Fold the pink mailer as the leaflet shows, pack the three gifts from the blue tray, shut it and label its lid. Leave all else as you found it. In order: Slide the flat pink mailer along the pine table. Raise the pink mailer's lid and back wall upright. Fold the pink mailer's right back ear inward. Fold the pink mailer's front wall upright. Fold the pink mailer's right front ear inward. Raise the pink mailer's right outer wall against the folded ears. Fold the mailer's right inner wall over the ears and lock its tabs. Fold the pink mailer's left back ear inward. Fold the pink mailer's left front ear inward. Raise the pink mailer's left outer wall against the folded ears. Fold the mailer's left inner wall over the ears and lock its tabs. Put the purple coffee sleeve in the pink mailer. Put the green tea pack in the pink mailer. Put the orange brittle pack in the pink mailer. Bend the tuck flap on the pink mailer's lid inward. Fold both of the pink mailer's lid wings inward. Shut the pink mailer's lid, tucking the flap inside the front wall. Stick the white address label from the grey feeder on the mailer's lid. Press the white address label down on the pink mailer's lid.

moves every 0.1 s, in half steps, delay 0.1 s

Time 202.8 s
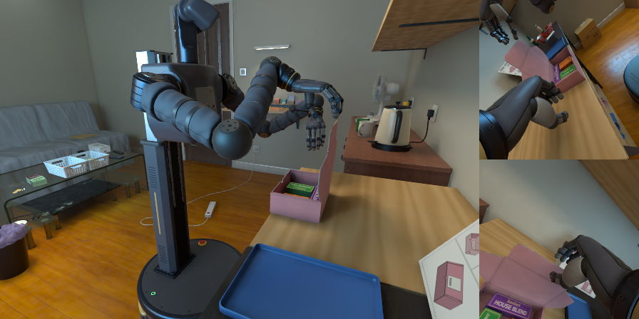C518 R566526436537591483582459461031t515524624i521570626m504569625r487570621l472573609e497532391 L576567503503598481531517593028t515475624i521431625m504432625r488431621l473429609e533562578

hold
R509520496
R517540491
R520548488
R518542489
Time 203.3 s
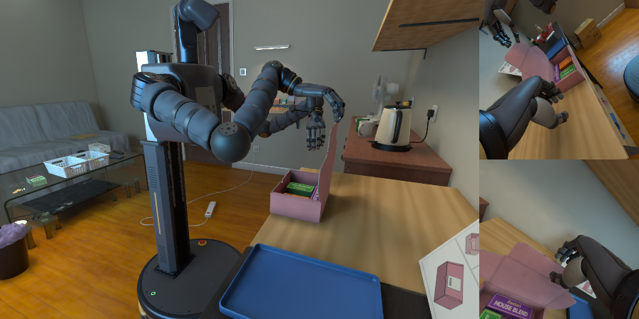C518 R568530435537591483583459461031t515524624i521570626m504569625r487570621l472573609e495535391 L576567503503598481531517593028t515475624i521431625m504432625r488431621l473429609e533562578

R513530493
R506520497t500504500i500495500m500496500r500497500l500496500e493504496
R504508497t500505500i500494500m500495500r500496500l500495500
Ri500494500m500495500r500496500l500495500
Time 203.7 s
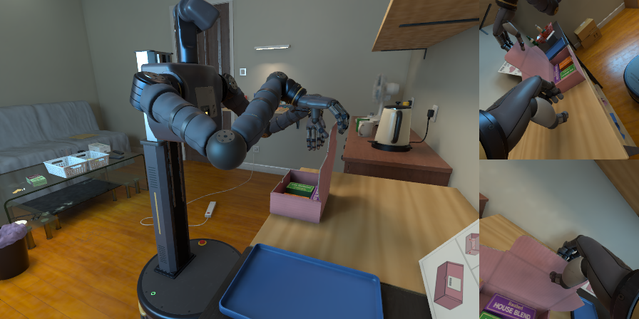C518 R571537433537591483583459461029t515525624i521569626m504569625r487569621l472572609e493538390 L576567503503598481531517593028t515475624i521431625m504432625r488431621l473429609e533562578

Rt500504500i500494500m500495500r500496500l500495500
Rt500504500i500494500m500495500r500496500l500495500
Rt500504500i500494500m500495500r500496500l500495500
Rt500504500i500494500m500495500r500496500l500495500
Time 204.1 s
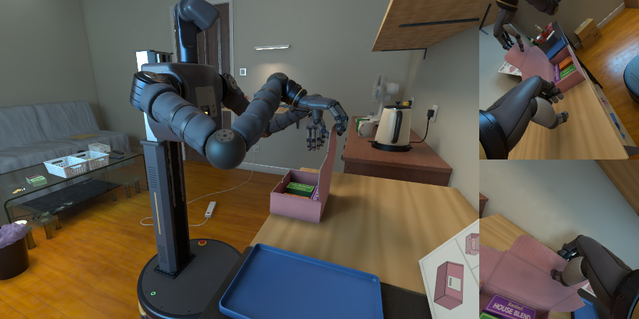C518 R571537433537591483583459461016t515530624i521560626m504562625r487564621l472565609e493538390 L576567503503598481531517593028t515475624i521431625m504432625r488431621l473429609e533562579

Rt500504500i500494500m500495500r500496500l500495500
Rt500504500i500493500m500495500r500496500l500495500
Rt500505500m500495500r500496500l500494500
Rt500501500i500497499m500499500r500494500l500493500
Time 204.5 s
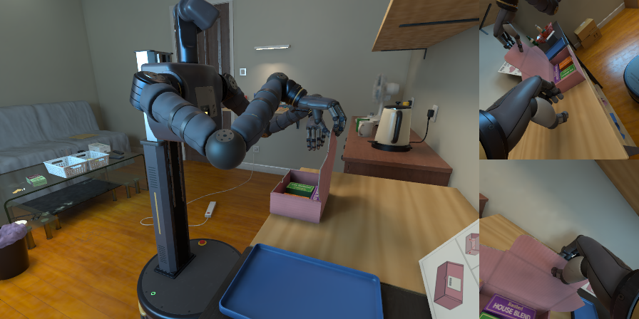C518 R571537433537591483582459461005t515534625i521554626m504555625r487559621l472559609e493538390 L576567503503598481531517593028t515475624i521431625m504432625r488431621l473429609e533562579

Rt501513496i499492497m500498499r500490500l500493500
Rt503525490i499488495m500496497l501498499
Rt504533484i498486493m500494496l502496499
Rt504531485r502495498
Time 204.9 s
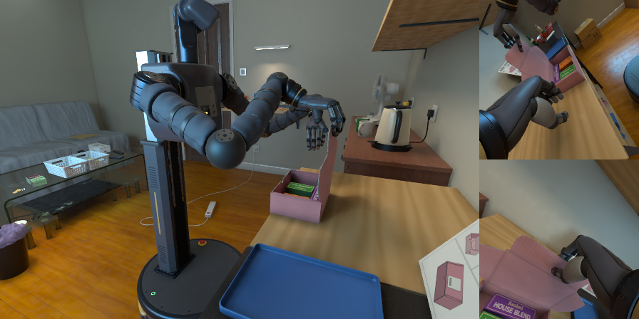C518 R571537433537591483583460461000t515535625i521550625m504552624r487550622l471553610e493538390 L576567503503598481531517593028t515475624i521431625m504432625r488431621l473429609e533562579

R500500500t504530486i499485493m501495498r502494497l501497499
Ri502483493l501497499
Rr501495498
Rr501496498l500499500
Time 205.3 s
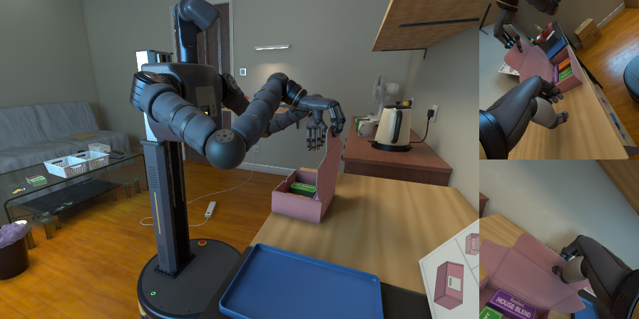C518 R571537433537591483583460461000t516538624i521550625m504550624r488549622l473552609e493538390 L576567503503598481531517593028t515475624i521431625m504432625r488431621l473429609e533562579

hold
R500498500499502497500
R497500501494502490500
R496502503488500480500
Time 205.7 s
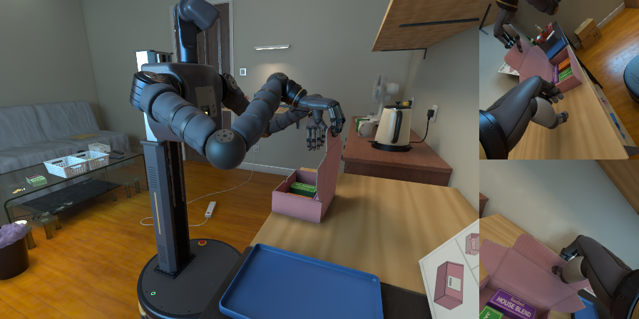C518 R571537433537591483582459460000t516537624i521550625m505550624r488549622l473551609e493538390 L576567503503598481531517593028t515475624i521431625m504432625r488431621l473429609e533562579

R494506503484500468500
R491510504480500459500
R488510505481500457500
R491510504481500460500e475520488
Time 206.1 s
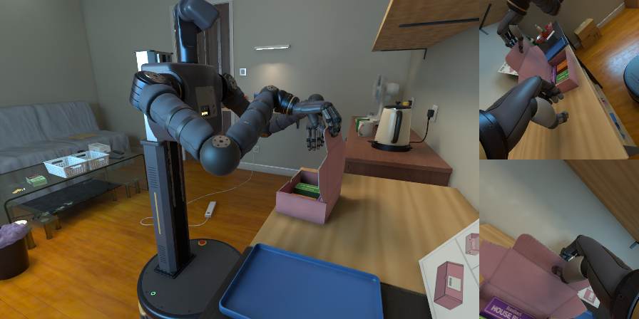C518 R570538433555579473571439466000t516537624i521550626m505550623r488549621l473551609e489542388 L576567503503598481531517593028t515475624i521431625m504432625r488431621l473429609e533562579

R491512504482500462500e476518489
R491512504482500462500e478520494
R490512506482500462500i498484492r500497499l500498499e480522498
R488512505482500462500e482522499
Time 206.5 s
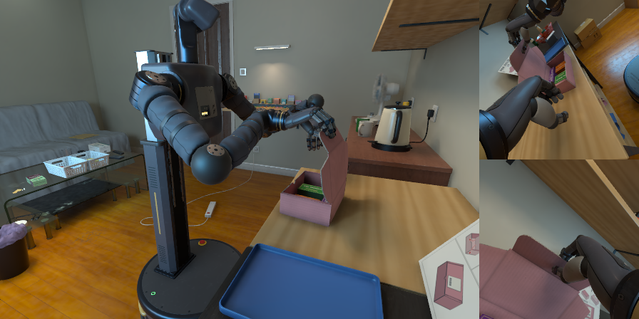C518 R569539434574557464552418475000t515537624i521550625m505550623r488549621l472551610e484546386 L576567503503598481531517593028t515475624i521431625m504432625r488431621l473429609e533562578

R488516505482500462500e483522502
R488520505483500461500e484522505
R487522507484500463500e489522508
R488526505486500467500e491520509
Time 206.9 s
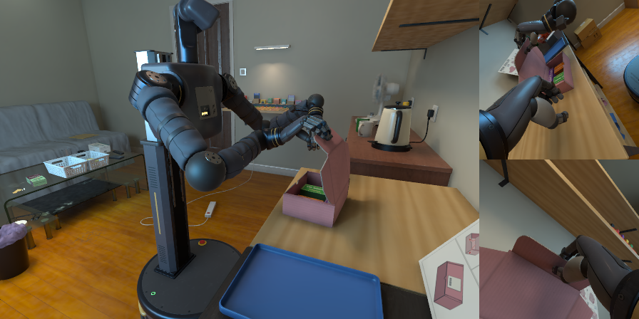C518 R567541435585531458528405487000t515537624i520550625m505550624r487549622l472552609e480550387 L576567503503598481531517593028t515475624i521431625m504432625r488431621l473429609e533562579

R489528503488500473500i499484493r501495498l502497499
R493532501490500476500
R496536500491500479500
R497536498492500482500m500494497r501493497l500497499
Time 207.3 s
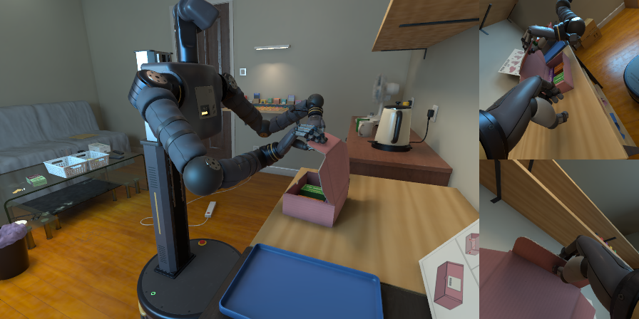C518 R564545437590508457508400497000t515539624i522551626m505551624r487550622l473552610e479554389 L576567504503598481531517593028t515475624i521431625m504432625r488431621l473429609e533562579

R499536497494500483500
R502532497496500486500
R503524495t504528487r502492496l499500500
hold
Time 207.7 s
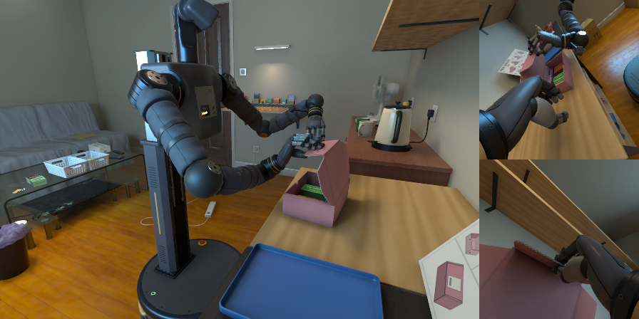C518 R563550438590493457494400504000t515538624i522550625m505551624r486551623l473550609e479557391 L575567504503598481531517593028t515475624i521431625m504432625r488431621l473429609e533562579

hold
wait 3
Ri498485494m500495498l501499500
hold
hold
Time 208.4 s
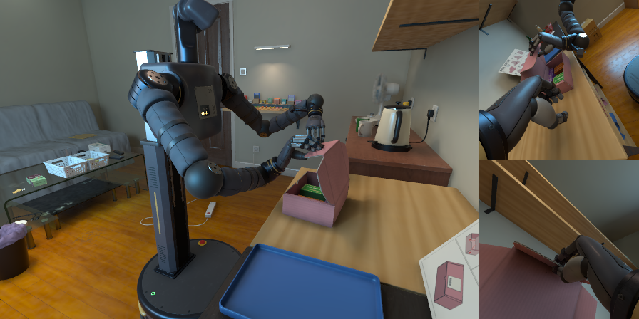C518 R563550438590491457493400504000t515538624i520550626m504551624r486551622l472550609e479558392 L575567504503598481531518593028t515475624i521431625m504432625r488431621l473429609e533562579

Ri503483493
hold
R504508493t504522491i502488495m500496498r502493497
R501498494507502513500t501508498i501496499m500499500r501498499
R498488495512502523500t500499500i499501500m500501500r500501500l500501500
R498478495516500529500t500498500i499502500m500502500r500502500l500503500e496486482
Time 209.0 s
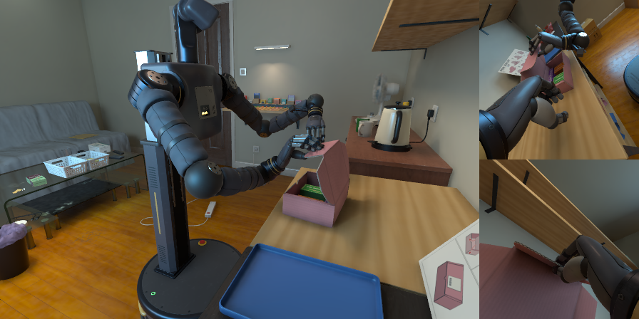C518 R563550438590494457495400503000t515537624i518551626m504551624r487551622l473549609e479557391 L576567504503598481531518593028t515475624i521431625m504432625r488431621l473429609e533562579

R498472495519500531500t500497499i499503500m500503500r500503500l500504500e501482482
R499468497518502533500t500496500i498507501m500504500r500504500l500505500
R501470498517502535500t500497500i499507499m500504500r500507500l500507500
R498468499515500534500t500490501i500519498m500512501r500513500l500513500
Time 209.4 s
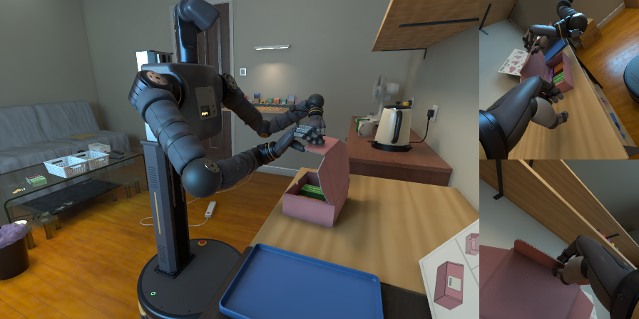C518 R563545437588520457518402491005t515534624i517553626m504555624r487554622l473554609e478555388 L576567503503598481531517593028t515475624i521431625m504432625r488431621l473429609e533562578

R489462503516498532500t500492500i502519496m500509500r501510499l499513500
R465452510514494533500i502513499m500508501r501509499l499511500e509476489
R443450516510492531500i503502501m500504500e510474490
R455466511505494519500i503496502r500502500
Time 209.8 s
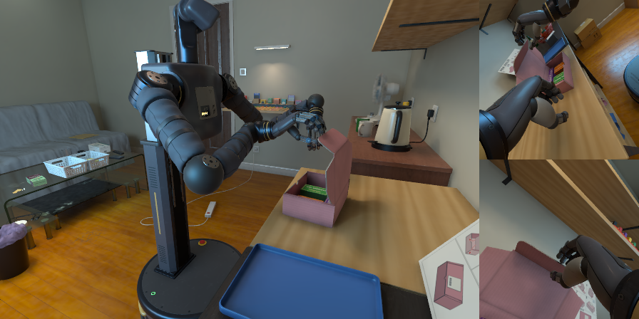C518 R559538438581546462542411481029t515526624i518572624m504566625r487567622l472568609e480551386 L576567503503598481531517593028t515475624i521431625m504432625r488431621l473429609e533562578

Rm500501500
hold
hold
hold
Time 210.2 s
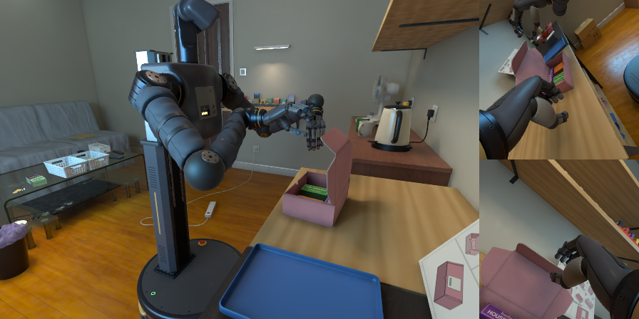C518 R553534440577553466550415481029t515525624i521569626m504569625r487569622l472571609e480549385 L576567503503598481531517593028t515475624i521431625m504432625r488431621l473429609e533562579

hold
R498498499
R498498499 L498500499
hold
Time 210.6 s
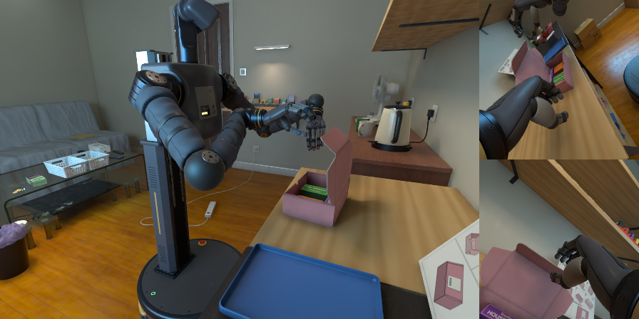C518 R553534440577553466550415481029t515525624i521568626m504568625r487569622l472571609e480549385 L576567503503598481531517593028t515475624i521431625m504432625r488431621l473429609e533562579

hold
hold
R500500504 L498498503 B501500499
R498500508 L495498509500498500500 B502500495
R496500511500498500500 L490500513e489506508 B504500491
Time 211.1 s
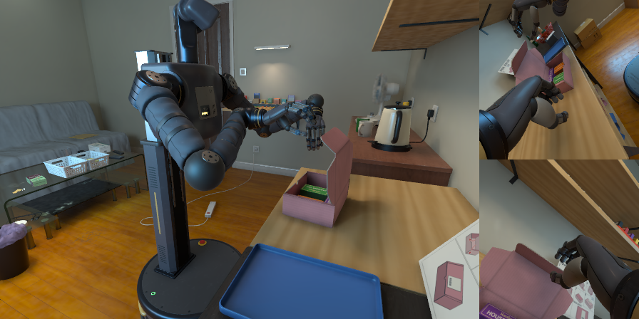C518 R553534440577553466549415481029t515525624i521568626m504568625r487569622l472571609e481549386 L575567503503598481531517593028t515475624i521431625m504432625r488431621l473429609e533562579

R492500514 L487502515500498500500 B507500486
R490500517500496500500 L485500519500496500500 B509500483
R493500521500496500500 L485500526 B509500480
R494500527500496500500 L484500532502496501500 B509500480
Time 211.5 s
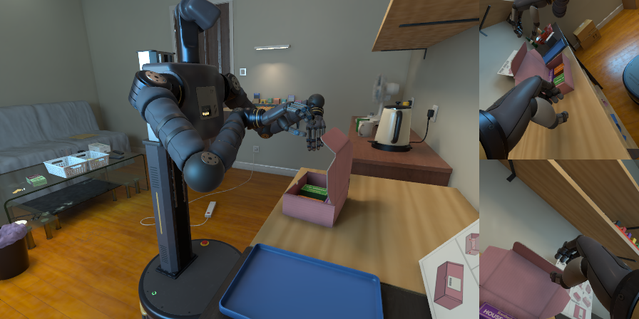C518 R552534438577553464549415480029t515525624i521568626m504568625r487569622l472571609e480550385 L575567501503598480533518593028t515475624i521431625m504432625r488431621l473429609e535563577

R494500531500494500500 L482500536502494501500 B509500482
R500500530500494500500e515500513 L485500535500494500500 B508500485
R503500527500494500500e515498511 L489500533500494500500 B506500488
R503500523500494500500e511500509 L493500528500494500500 B503500492
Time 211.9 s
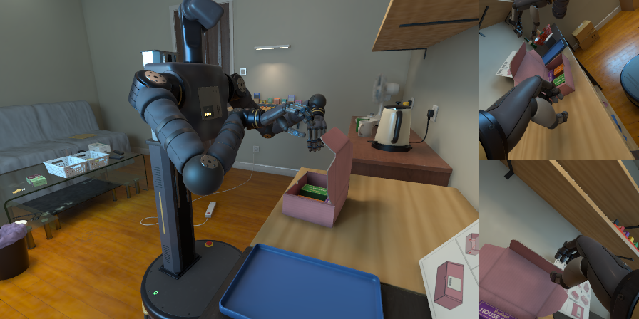C518 R551534436576553463549415479029t515525624i521568626m504568625r487569622l472571609e480551384 L576567499503598481534517592028t515475624i521431625m504432625r488431621l473429609e538563577

R504500518e510500506 L495500520500496500500
R506498515500496500500e508500507 L497500517500496500500
R508498511500496500500e504500505 L499498513
L500500509
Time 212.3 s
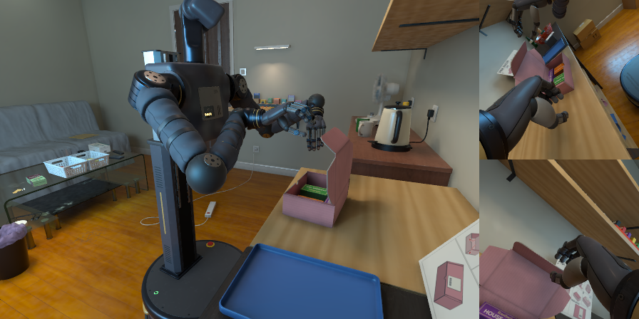C518 R552534439577553464549415480029t515525624i521568626m504568625r487569622l472571609e481551385 L575567502503598481532517593028t515475624i521431625m504432625r488431621l473429609e536563579

R502500501
hold
hold
R501488482500478516500 L515482485498514492500
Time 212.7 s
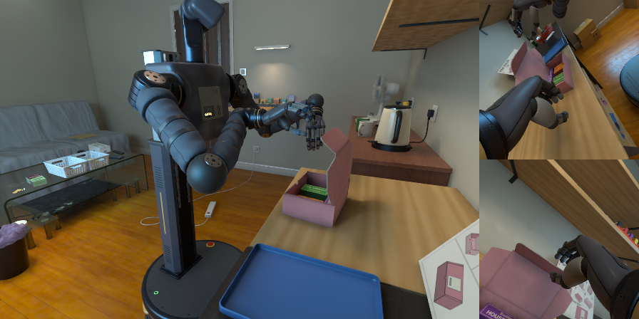C518 R553534439577553465549415480029t515525624i521568626m504568625r487569622l472571609e482551386 L575567503503598481532517593028t515475624i521431625m504432625r488431621l473429609e535562580

R501476462500456530500 L533466470494526485500
R498470451495448534500e409406392 L539458462494532483500
R494476453490446534500e402394404 L537460463492532482500
R493480459487444532500e395392421 L534462468491532483500
